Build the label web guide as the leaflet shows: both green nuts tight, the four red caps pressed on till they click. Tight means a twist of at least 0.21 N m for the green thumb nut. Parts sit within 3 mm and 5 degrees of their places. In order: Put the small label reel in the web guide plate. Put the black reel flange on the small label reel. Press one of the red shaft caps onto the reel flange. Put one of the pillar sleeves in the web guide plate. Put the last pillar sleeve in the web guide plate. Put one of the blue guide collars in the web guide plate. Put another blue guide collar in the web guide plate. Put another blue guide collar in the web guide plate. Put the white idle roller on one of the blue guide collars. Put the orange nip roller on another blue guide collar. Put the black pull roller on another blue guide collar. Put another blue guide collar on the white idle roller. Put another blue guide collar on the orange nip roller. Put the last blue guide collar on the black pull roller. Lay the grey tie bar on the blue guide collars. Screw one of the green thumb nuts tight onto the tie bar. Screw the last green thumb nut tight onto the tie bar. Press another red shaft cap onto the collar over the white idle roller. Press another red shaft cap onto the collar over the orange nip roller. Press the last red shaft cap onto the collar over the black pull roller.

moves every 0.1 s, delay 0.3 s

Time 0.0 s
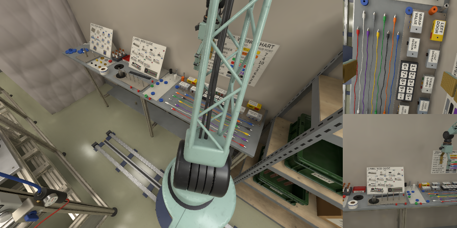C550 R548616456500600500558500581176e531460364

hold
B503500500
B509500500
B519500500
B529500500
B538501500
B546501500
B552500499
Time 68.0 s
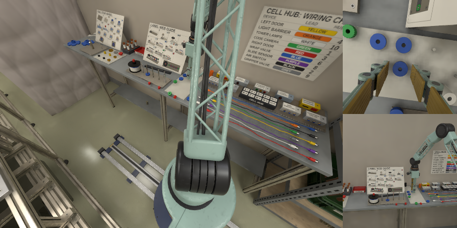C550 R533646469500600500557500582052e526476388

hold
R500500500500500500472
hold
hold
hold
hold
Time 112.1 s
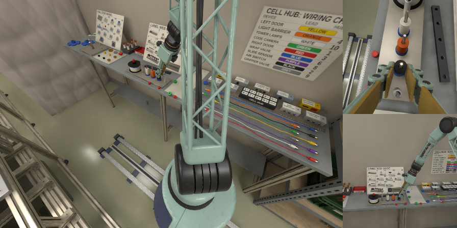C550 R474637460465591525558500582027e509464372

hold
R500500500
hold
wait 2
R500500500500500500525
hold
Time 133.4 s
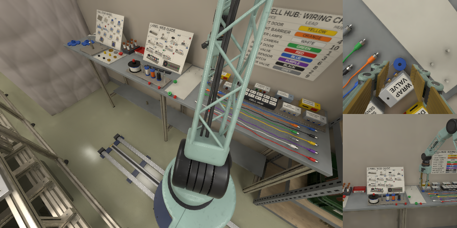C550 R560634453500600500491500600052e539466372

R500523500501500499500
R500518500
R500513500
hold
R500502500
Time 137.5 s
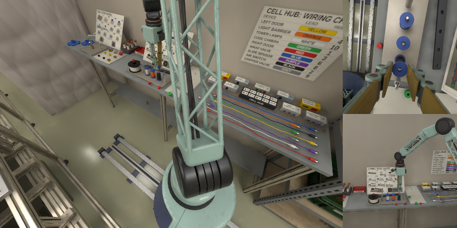C550 R471621461501600499557500582034e494465370

R500507500
R500509501
R500510500
R500515500
R500520500
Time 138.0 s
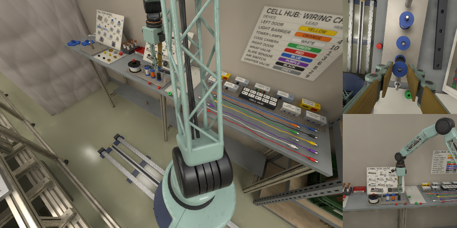C550 R471623461500600500557500582034e494465371

R500519500
R500513500
hold
R500501500
hold
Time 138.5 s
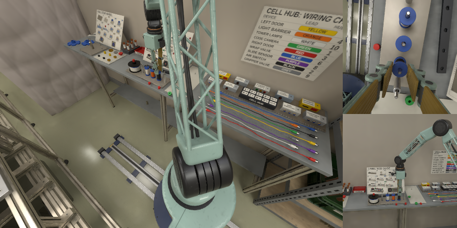C550 R471631461500600500557500582034e493469376

hold
R500501500500500500512
hold
hold
R500501500
hold
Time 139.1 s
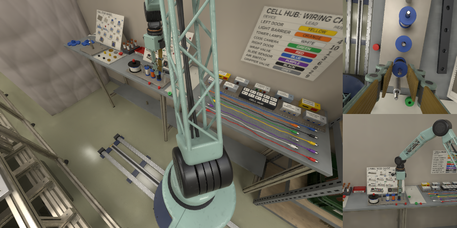C550 R471631461500600500557500582034e493468376

hold
R500494500
R500483500
R500475502500499500500
R499474507
R497480516499498500500
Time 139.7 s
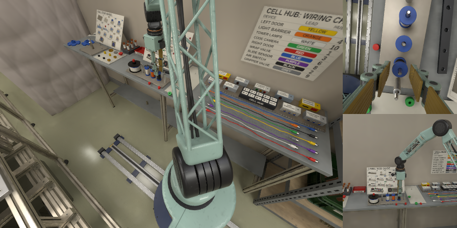C550 R471630461500600500557500582046e493467374

R495487528499498500500
R494497539500497500500
R494507546500496500500
R493516549500496500500
R493524550501496500500
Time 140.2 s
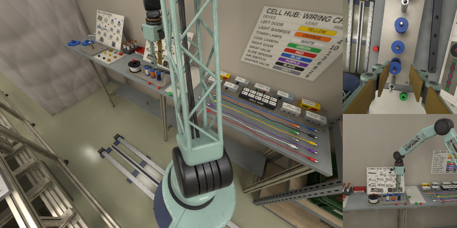C550 R470619470500600500555500584046e493469377

R493525545502496500500
R495524540502497500500
R496522530502498500500
R498522519503498501500
R499517509
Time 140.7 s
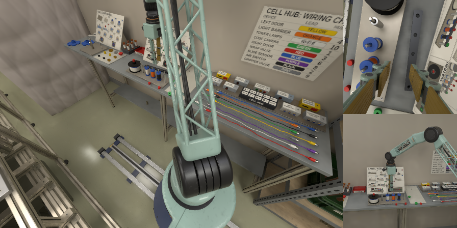C550 R466627492501600498549501587046e490484394

hold
R500503501
R500500500501500500500
R500501500
hold
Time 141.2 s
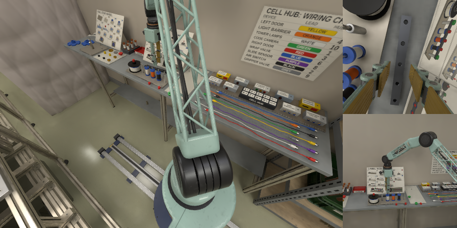C550 R465636501500600499547500589046e488492402

R501506500500500500496
R501515500
R500523500
R500524500
R500520500
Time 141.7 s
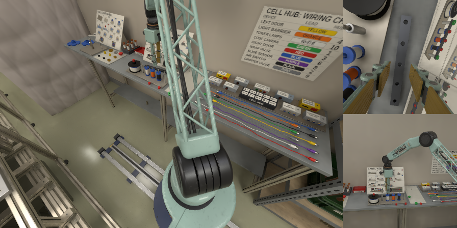C550 R465637501500600500546500589046e488493403

R500515500
R500510500
hold
hold
hold
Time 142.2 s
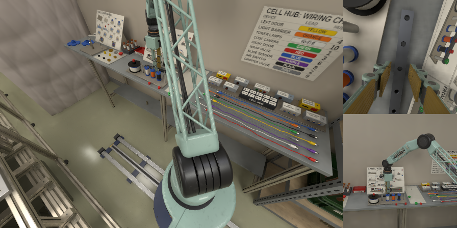C550 R465648501500600499546500589042e487497406

hold
R500500500500499500472
hold
R500500500500500500500
hold
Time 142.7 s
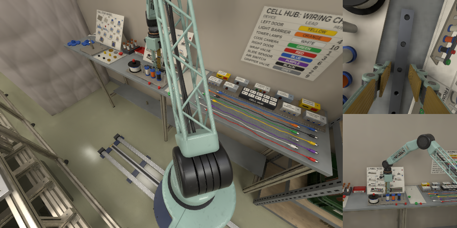C550 R465648501500600500546500589042e487497406

hold
hold
R500498500
R500490500
R500479499
R500470498
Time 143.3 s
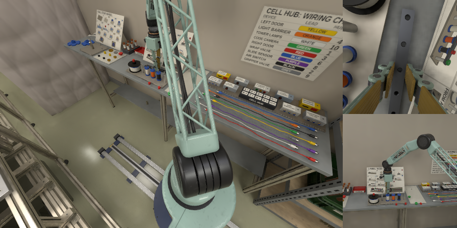C550 R465648501500600500546500589026e487497406

R499466495
R498464489500501500500
R496464482500503500500
R494468472499504500500
R493471463499505500500
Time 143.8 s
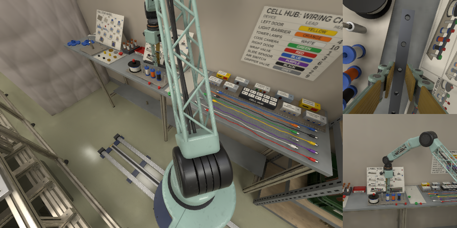C550 R465633498500600501546499589026e489489399

R491476456499505499500
R491478454498505499500
R492483460497504500500
R494490469497503500500
R496502481
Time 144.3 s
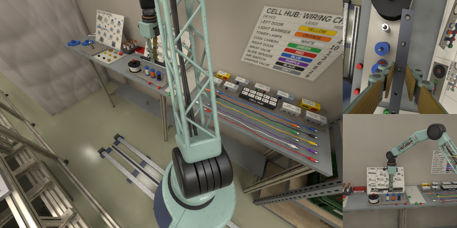C550 R461620482500600502553498585026e489476385

R498510490498501500500
R499510498
hold
R500499500
hold
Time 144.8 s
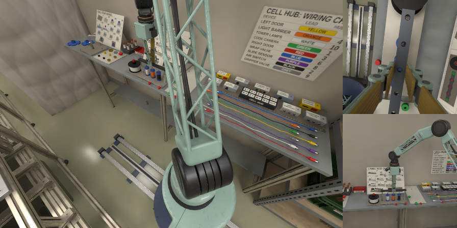C550 R459620469500600500557500582026e488470376

R500500500
R500503500
R500506500
R500507500
R500506500
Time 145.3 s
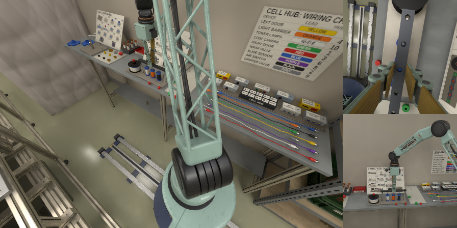C550 R459620470500600500557500582026e488470376

R500507500
R500508500
R500510500
R500510500
R500510500
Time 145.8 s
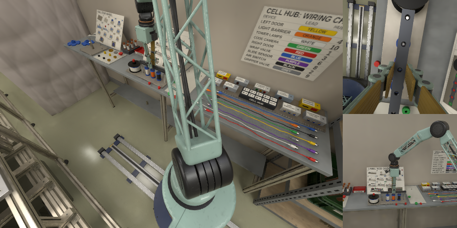C550 R459624470500600500557500582026e487471378

R500507500
R500503500
hold
hold
hold
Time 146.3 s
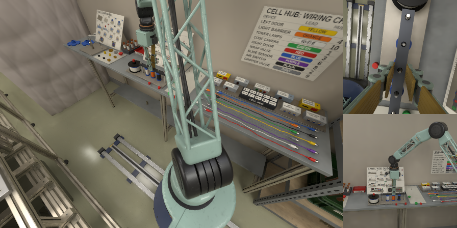C550 R459629470500600500557500582026e487473380

R500501500500500500510
hold
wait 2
R500493500
R501483499
R504476494500495499500
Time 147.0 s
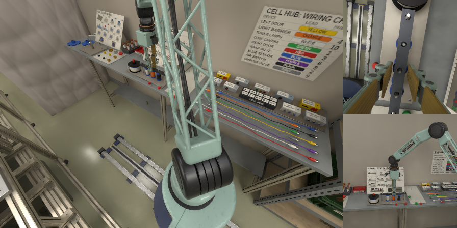C550 R459629470500600500557500582036e487473380

R509476485498487497500
R515483475497478495500
R522491466497471493500
R526498459497466491500
R528502455498463490500
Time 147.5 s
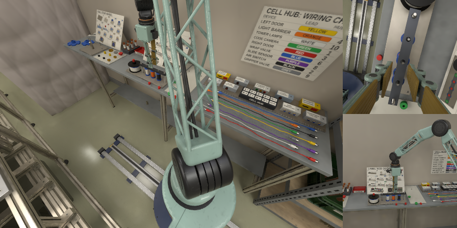C550 R463619464504600499541499591036e489467372

R529506453499461489500
R529510454500461488500
R528515455501461488500
R528518456503461489500
R523518463503467491500
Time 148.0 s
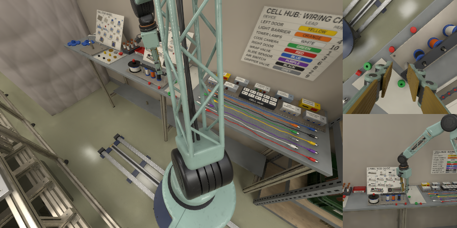C550 R477621441519598507476498597036e491457355

R516514473502476494500
R511511481501483496500
R510509483501486497500
R508509486502488497500
R505510492501490497500
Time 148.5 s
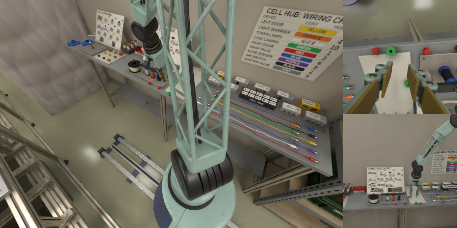C550 R488629425523594525429499571036e493451343

R503511495501491498500
R503511496501492499500
R502508496501494499500
hold
hold
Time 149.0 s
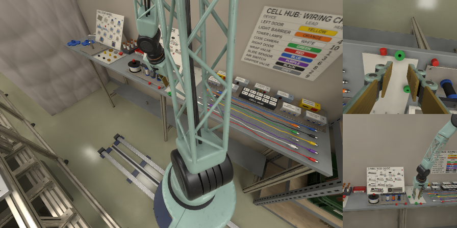C550 R491634420521592532417500556036e493451343

hold
hold
R500511500498498501500
R501521500496496502500
R501526501497496502500
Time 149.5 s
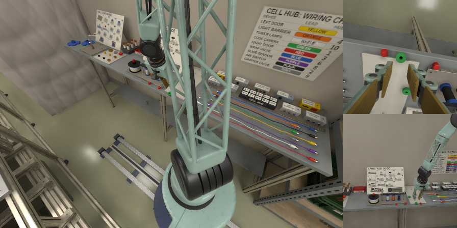C550 R491635420521592533416500554036e493451343

R500522499498498502500
R499517499
R500512500
R500506500
hold
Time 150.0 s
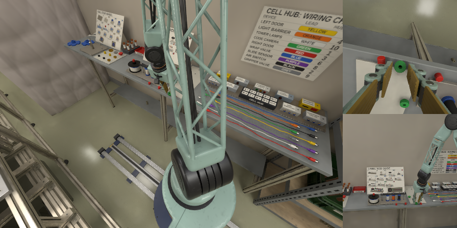C550 R491646420517594529413500550036e491456354

hold
hold
R500500500500500500481
hold
hold
hold
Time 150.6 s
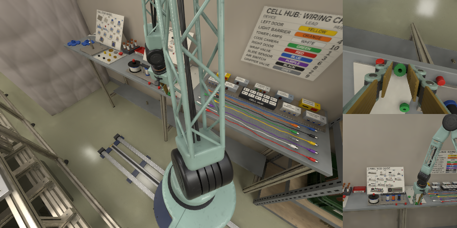C550 R491647420517594529413500550036e491457356

hold
hold
R500498500
R500489500
R500480500
R499477501
